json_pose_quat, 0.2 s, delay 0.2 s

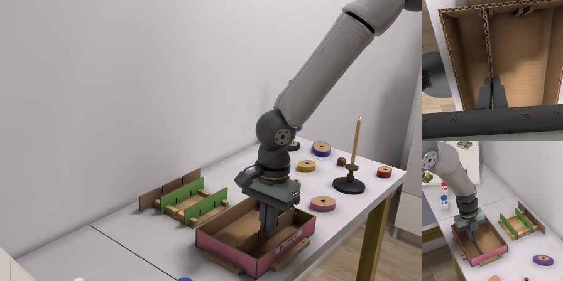R 473 228 39, 0 0 -100, 100 0 0, 3. Camera 16 963 599, 59 -70 -39, -76 -65 3
{"arm": {"position": [0.473, 0.228, 0.039], "rotation": [0.000, -0.706, -0.708, 0.003], "gripper": 0.003}}

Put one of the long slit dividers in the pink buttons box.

{"arm": {"position": [0.473, 0.228, 0.032], "rotation": [0.000, -0.706, -0.708, 0.002], "gripper": 0.000}}
